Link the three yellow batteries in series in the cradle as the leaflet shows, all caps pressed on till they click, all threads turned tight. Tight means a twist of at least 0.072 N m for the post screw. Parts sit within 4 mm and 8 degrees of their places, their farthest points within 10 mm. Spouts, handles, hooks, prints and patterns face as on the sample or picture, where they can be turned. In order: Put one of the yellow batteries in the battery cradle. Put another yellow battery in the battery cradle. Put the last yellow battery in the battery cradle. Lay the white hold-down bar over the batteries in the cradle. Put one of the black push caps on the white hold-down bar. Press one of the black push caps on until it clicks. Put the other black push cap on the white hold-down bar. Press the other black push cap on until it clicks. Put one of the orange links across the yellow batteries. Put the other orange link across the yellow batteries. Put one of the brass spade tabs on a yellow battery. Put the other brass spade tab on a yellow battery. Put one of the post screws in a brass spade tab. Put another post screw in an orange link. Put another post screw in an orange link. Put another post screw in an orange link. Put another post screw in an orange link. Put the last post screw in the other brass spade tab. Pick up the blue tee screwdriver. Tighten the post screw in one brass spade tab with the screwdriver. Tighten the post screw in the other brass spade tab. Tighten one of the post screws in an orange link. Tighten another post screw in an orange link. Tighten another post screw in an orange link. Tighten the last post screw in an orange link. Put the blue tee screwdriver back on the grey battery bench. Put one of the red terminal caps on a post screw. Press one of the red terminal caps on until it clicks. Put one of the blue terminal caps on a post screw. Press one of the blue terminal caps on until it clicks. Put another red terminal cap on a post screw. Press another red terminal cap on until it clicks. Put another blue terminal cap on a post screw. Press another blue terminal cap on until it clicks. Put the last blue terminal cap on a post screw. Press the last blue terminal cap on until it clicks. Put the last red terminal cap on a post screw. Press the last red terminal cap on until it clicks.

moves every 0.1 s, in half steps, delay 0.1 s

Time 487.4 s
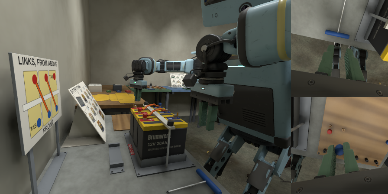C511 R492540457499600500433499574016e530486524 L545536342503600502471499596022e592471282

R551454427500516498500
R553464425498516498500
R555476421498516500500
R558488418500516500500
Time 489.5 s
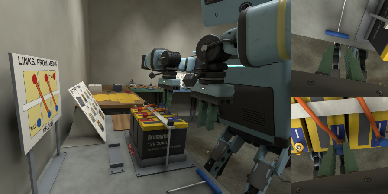C511 R527538408500600500459500591016e505484481 L545536342503600502471499596022e592470282

hold
hold
R500500500
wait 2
R500502500
R500504500
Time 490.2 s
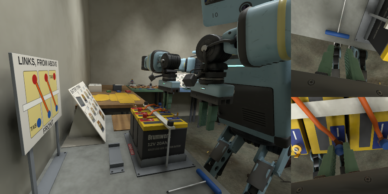C511 R527539408500600500459500591016e505485481 L545536342503600502471499596022e592470282

R500508500
R500510500
hold
R500502500
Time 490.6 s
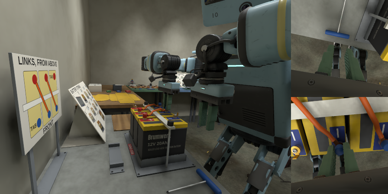C511 R527541408500600500459500591016e505485481 L545536342503600502471499596022e592470282

hold
hold
R500502500500502500510
R500502500500502500505
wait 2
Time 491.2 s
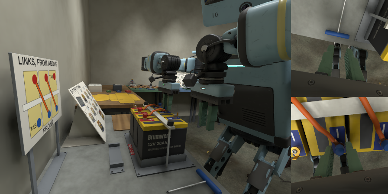C511 R527541408500600500460500592021e505486481 L545536342503600502471499596022e592471282

hold
hold
R500492500
R500484502
R500480502
